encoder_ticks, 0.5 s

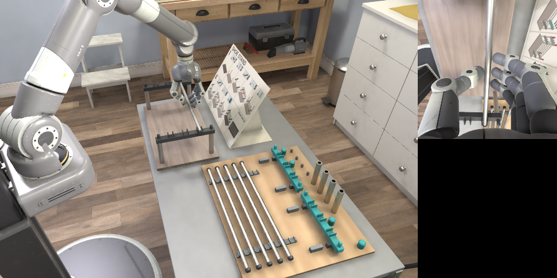R joints -19 40 -4 90 -13 59 20, 643 174 159, 0 0 -100, 93 -36 0, 13, tips 0 -18 174, 30 18 177, 0 18 177, -30 18 178. Torso joints 721. Base. Camera 49 -799 900, 45 62 -64, 81 -59 -1
1829,2506,2006,3067,1903,2714,2273,13,0,-18,174,30,18,177,0,18,177,-30,18,178,721,0,0,2048

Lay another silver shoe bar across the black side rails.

1838,2468,2002,3070,1890,2756,2249,19,0,-22,175,30,20,177,0,20,178,-30,20,178,721,0,0,2048
